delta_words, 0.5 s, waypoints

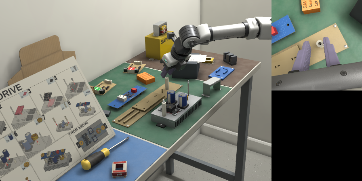R 82 616 1325, -35 82 45, 79 0 61, 25. Base. Camera 697, -3 46 89, 100 7 0

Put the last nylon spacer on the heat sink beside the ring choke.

R down 5 away 6 tipaway 0
